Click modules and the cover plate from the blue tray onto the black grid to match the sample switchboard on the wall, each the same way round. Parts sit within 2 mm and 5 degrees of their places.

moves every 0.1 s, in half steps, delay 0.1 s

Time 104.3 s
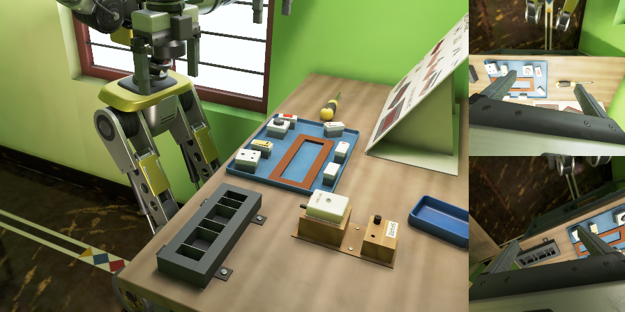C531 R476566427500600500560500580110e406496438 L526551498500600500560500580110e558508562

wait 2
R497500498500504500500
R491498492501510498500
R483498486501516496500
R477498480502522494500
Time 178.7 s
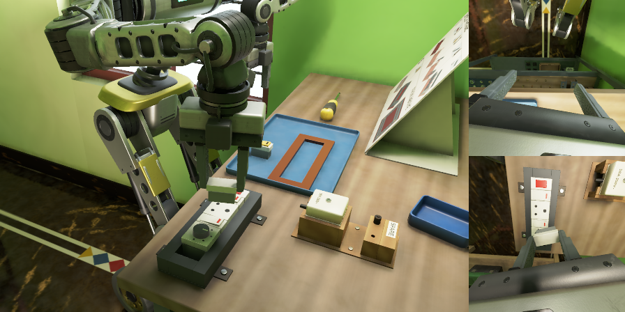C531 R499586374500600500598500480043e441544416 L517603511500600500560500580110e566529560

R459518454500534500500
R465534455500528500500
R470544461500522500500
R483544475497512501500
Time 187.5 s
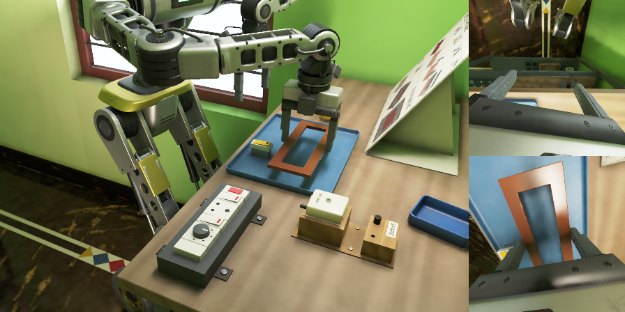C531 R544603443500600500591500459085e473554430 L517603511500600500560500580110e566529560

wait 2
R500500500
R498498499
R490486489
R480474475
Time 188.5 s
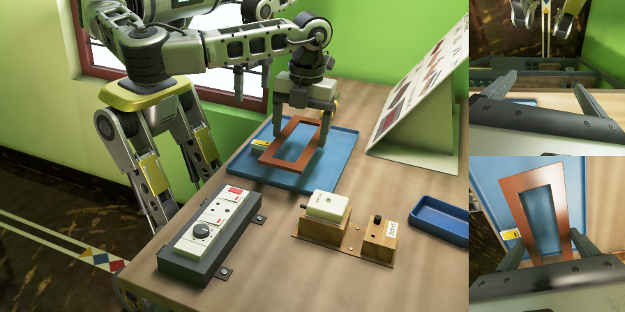C531 R536596432501600500591499459085e463550423 L517603511500600500560500580110e566529560

R433490420
R433498420
R434496421
R436492420
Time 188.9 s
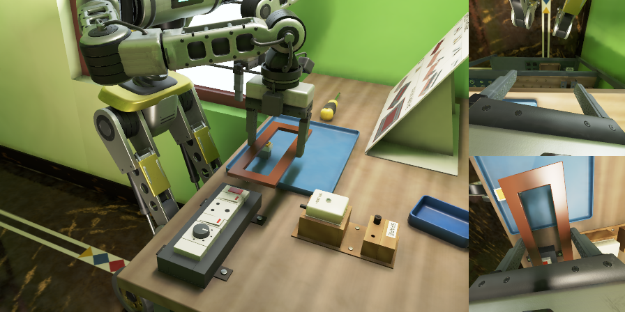C531 R522594415501600500591499459085e449550417 L517603511500600500560500580110e566529560

R437490418499502502500e448490488
R438492416e452484490
R439496417
R443506420
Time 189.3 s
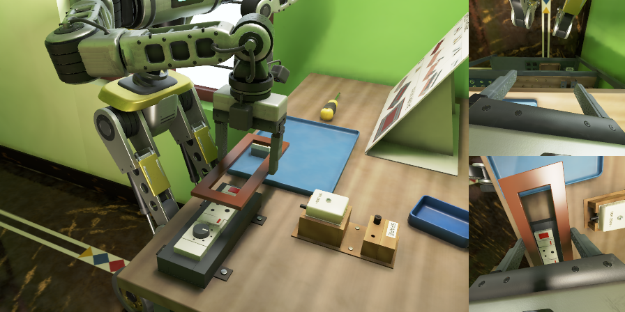C531 R507592396500600500591500458085e438548415 L517604511500600500560500580110e566529560

R455522430
R470538444
R485540469
R496534488
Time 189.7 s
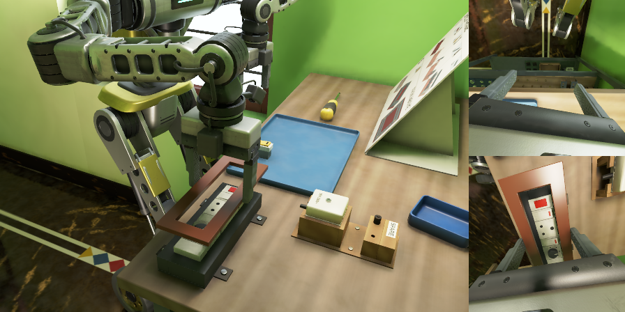C531 R500598384500600500591500458085e435550415 L517603511500600500560500580110e566529560

R499520497
hold
hold
hold
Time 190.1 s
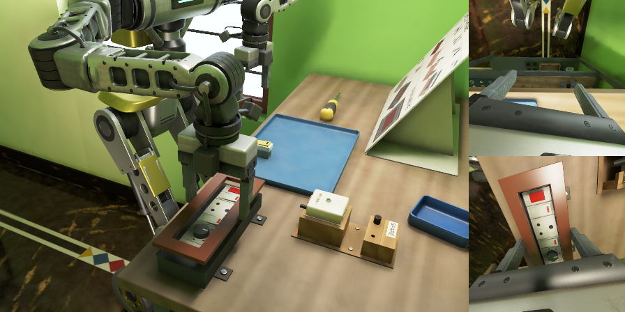C531 R499601383500600499591500458085e435551415 L517603511500600500560500580110e566529560

R501504503
R501510503
R500510500
R500508500
R500506500
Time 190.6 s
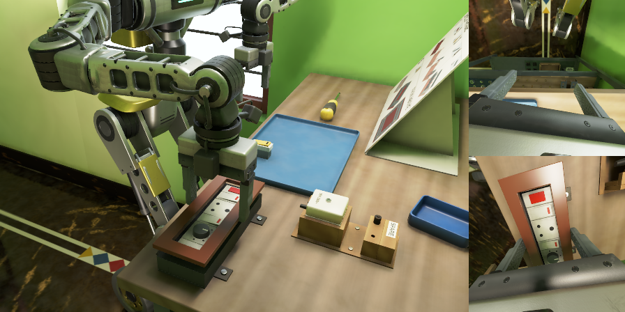C531 R499603383500600499591500458085e434552415 L517603511500600500560500580110e566529560

R500508500
R500508500
R500510500
hold
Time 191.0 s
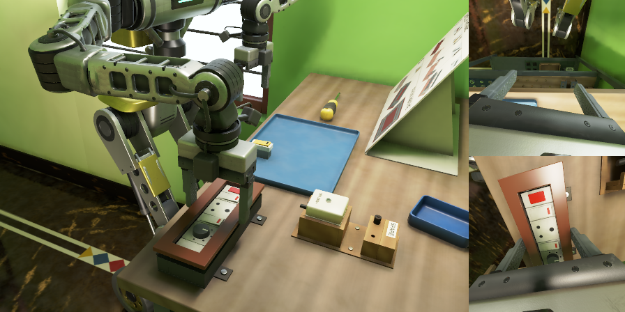C531 R499604383501600499591499458085e434553415 L517603511500600500560500580110e566529560

hold
R501506498
R502504497
hold
R503500499
